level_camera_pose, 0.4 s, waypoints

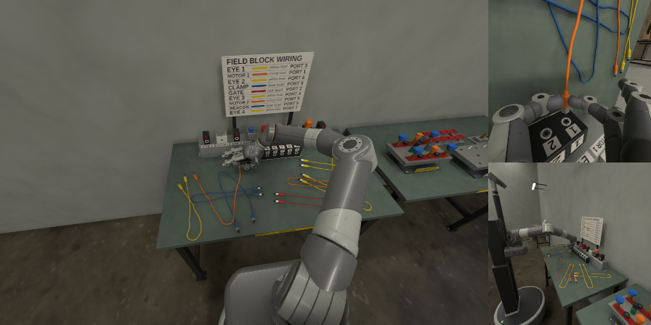R -31 770 693, -61 80 -3, -79 -60 -11, 5, tips 0 -22 158, 30 96 176, 0 7 162, -30 95 176. Base. Head -8 47. Camera 815, 0 73 68, 100 0 0
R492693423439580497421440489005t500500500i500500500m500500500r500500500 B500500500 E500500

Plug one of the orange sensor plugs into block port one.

R492694425439579497422439489000t500515491i500501500m500475481
